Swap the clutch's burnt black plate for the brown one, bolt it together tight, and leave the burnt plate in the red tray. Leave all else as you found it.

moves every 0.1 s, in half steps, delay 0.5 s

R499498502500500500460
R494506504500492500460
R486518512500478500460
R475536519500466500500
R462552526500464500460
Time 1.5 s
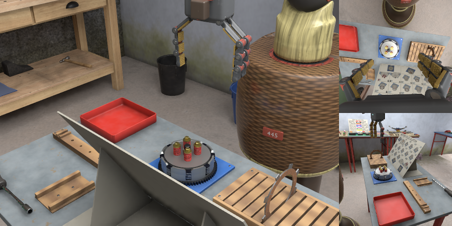C529 R517589451500600500582500443132e576457511

R455566529500464500460
R453578533500464500460
R464580526499464502460
R480574517499466502460
R496554507499474502460
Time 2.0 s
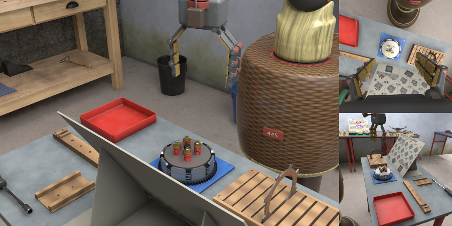C529 R513595453500600500591500458116e573458509

R501536503499488502460
R504518501499496502460
R504506501500500500461
hold
hold
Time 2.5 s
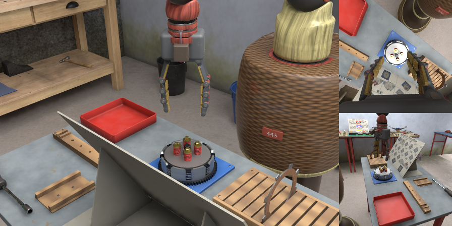C529 R504615459501600500599499488070e559465502

hold
hold
R501496503
R501494503
hold
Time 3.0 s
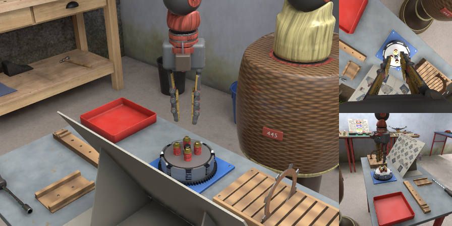C529 R504619459500600500600500491025e556467499

hold
hold
R501506503499548502500
R503516503499596502500
R503526503500620500500
R503532503500622500500
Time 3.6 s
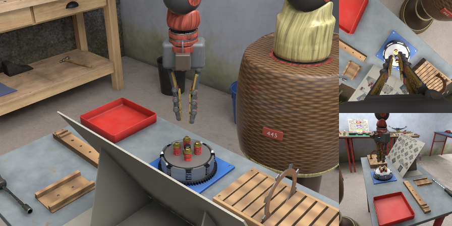C529 R504618459500600500600500491017e556467500

R503532505500622500500
R503528505500622500500
R501518503499622502500
R504510501499614502500
R504504501500572500500
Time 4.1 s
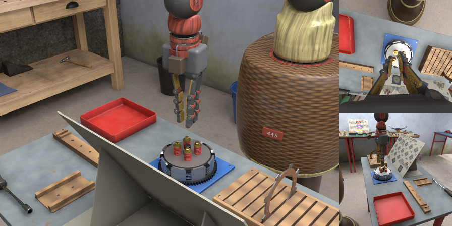C529 R505621459500600500581500441017e555469498

R502500501500528500500
hold
hold
R501504503
R501512503
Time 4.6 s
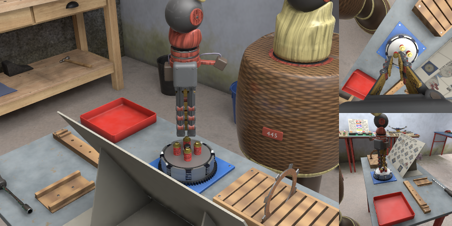C529 R505628460499600500486500401017e551472496

R499514502
R499510502
R501508503
R501506503
R502502501
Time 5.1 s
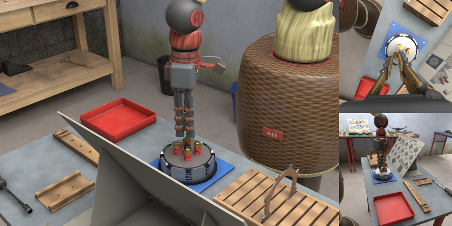C529 R505629460500600500474500403017e551472495

hold
hold
hold
R501502503
R501504503
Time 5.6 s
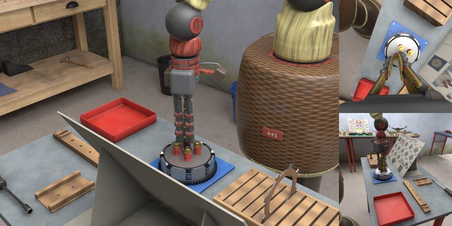C529 R505633460500600500474500403017e549474494

R501504503
hold
hold
R501502503500500500491
R503498503500500500491
R503498505500500500491
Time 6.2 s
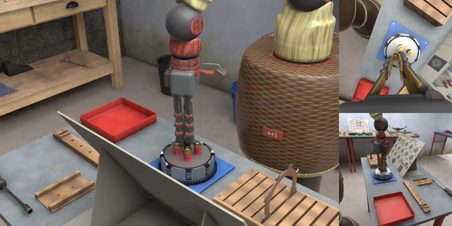C529 R505633460499600500474500403017e548475494

R501500503
R501512503498500499487
R502520501496496501500
R500522500496468501500
R500522500498436499500
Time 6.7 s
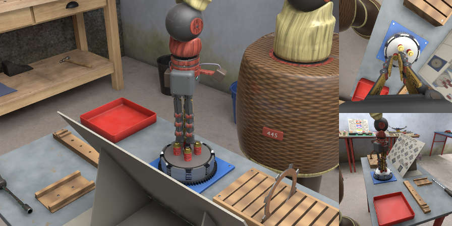C529 R505633460500600500474500403015e548475494

R500522500500420500500
R500522500499422502500
R500522500499448502500
hold
R500522500500494500500
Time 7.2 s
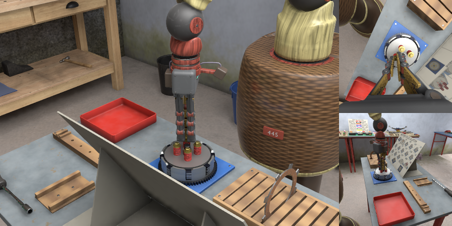C529 R505633460499600497488497401007e548475494

hold
hold
R500510500502500501510
R499498502504500499500
R501496503
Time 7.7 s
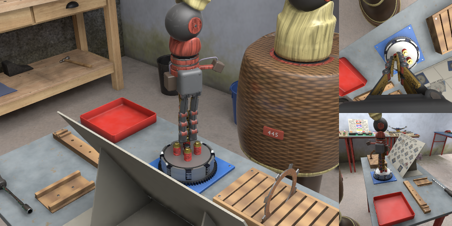C529 R505633460500600497532498405006e548475494

R501496503
R501488503
R499482502501506503500
R495484496501544503500
R490492491500586500500
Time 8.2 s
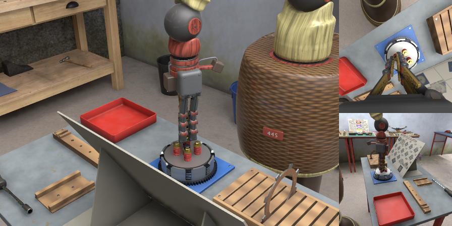C529 R505633460501600500532499405006e548475494

R485496482500610500500
R480496479500614500500
R480496479500614500500
R484498484500614500500
R491496489499614502500
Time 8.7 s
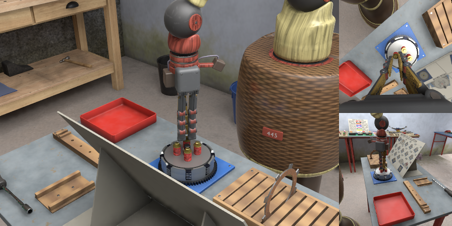C529 R504631459500600500512500401017e549474495

R496498494499608502500
R499506497500570500500
R500514500500528500500
R502512501
hold
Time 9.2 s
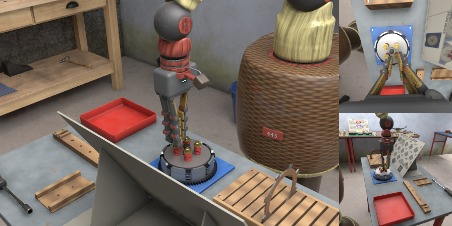C529 R499631454500600500422500438017e547476492

hold
R501498503500498500484
hold
hold
hold
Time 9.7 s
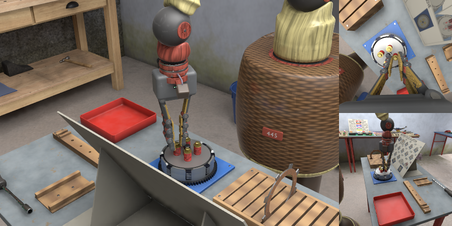C529 R499633453500600500403500475017e545477491

hold
hold
R502498501
hold
hold
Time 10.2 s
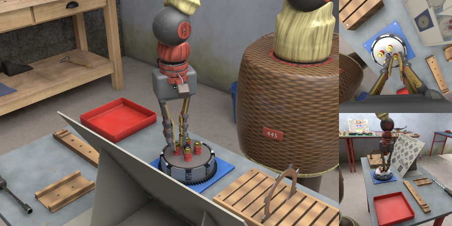C529 R499633453500600500403500474016e545477491

hold
R502500501
R504510501499500497500
R506520502499492496500
R506522502499450496500
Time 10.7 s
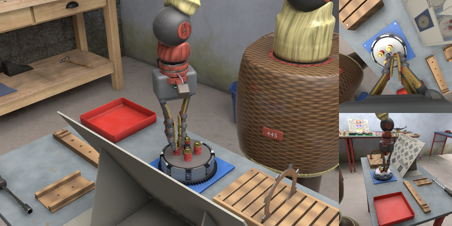C529 R499633453500600500403500474009e545477490

R505522504499406497500
R503522505496380499500
R503520505496382499500
R505520504498422499500
R505520504500468500500
hold
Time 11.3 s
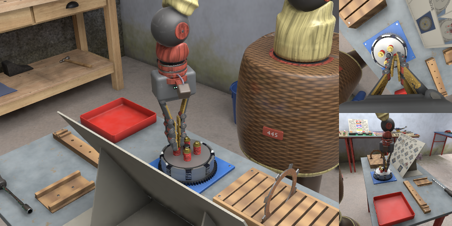C529 R499633453502600500408501462007e544478490

hold
R505508504499498502510
R503498503501500504500
R503496503
hold
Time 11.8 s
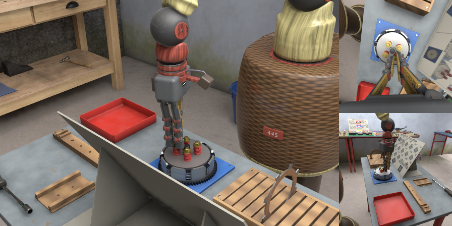C529 R499633453502600500458500409006e544478490

R501488504
R503480503500498500500
R511482493500494500500
R518492483500488500500
R525498476500486500500
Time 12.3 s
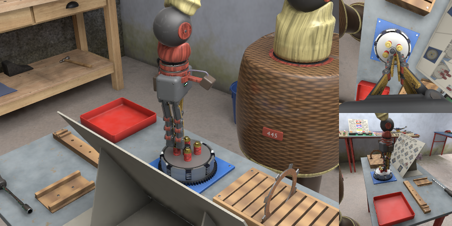C529 R499633453500600500459500409007e545478491

R526498473500484500500
R523498480500484500500
R514498488498486499500
R508506496498492499500
R502512501
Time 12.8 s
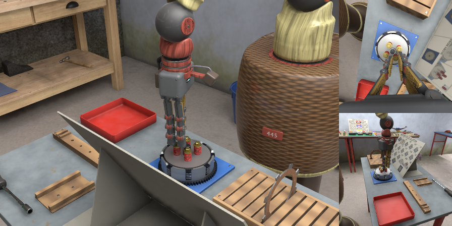C529 R501631452500600500463500407016e548476491

R499512502
hold
hold
hold
R501498503500500500484
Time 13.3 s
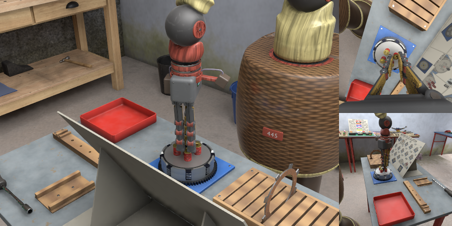C529 R505631447500600500474500403016e549476488

hold
hold
hold
R501498503
hold
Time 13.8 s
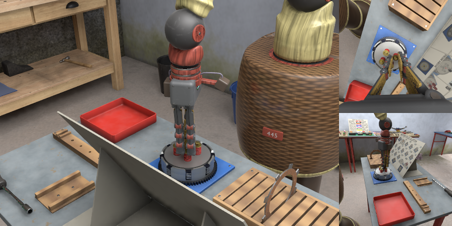C529 R505633447500600500474500403016e548477488

hold
hold
R501504503502500501500
R501516504504500501500
R500520506504480499500
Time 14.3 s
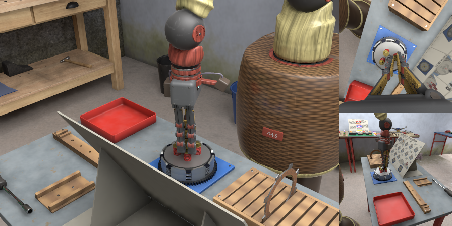C529 R505633447500600500474500403008e548477488

R500522506503446499500
R500522506503420497500
R500522506503410499500
R500522506501426498500
R500522506501460498500
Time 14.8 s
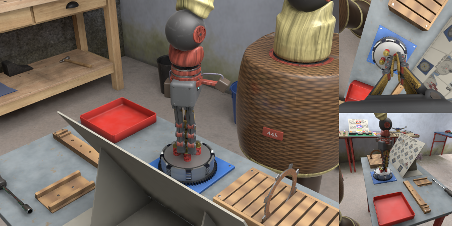C529 R505633447500600501474501403006e548478487

hold
hold
R502508507498498499510
R502498507496498501500
R502496507
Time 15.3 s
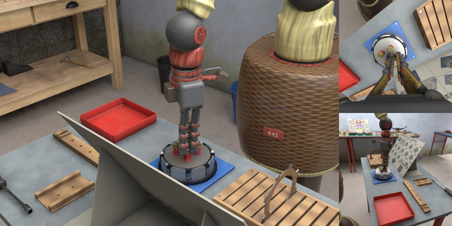C529 R505633447499600502532502405006e548478486

R501496504
R501488503
R503482503500498500500
R511484510500486500500
R519492519500472500500
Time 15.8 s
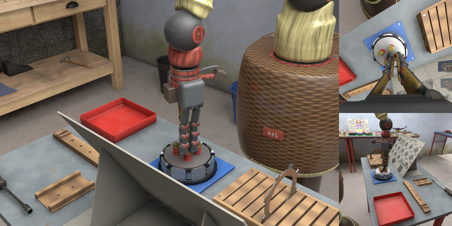C529 R505633447500600501537500407007e548478487

R525496525500464500500
R527496528500462500500
R522498522500462500500
R515498513500466500500
R506508506500478500500
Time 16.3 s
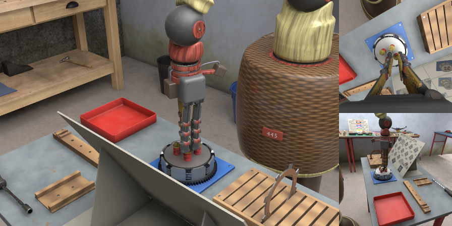C529 R505631448500600500541500409016e550476489

R501514503
R501512503
hold
hold
R501500503500500500484
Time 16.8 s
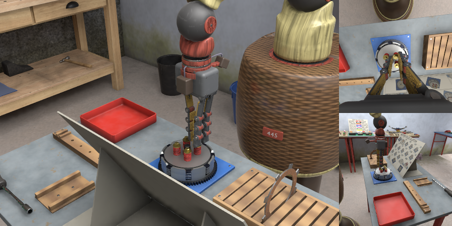C529 R511631453499600500568500427016e553474492

hold
hold
hold
hold
hold
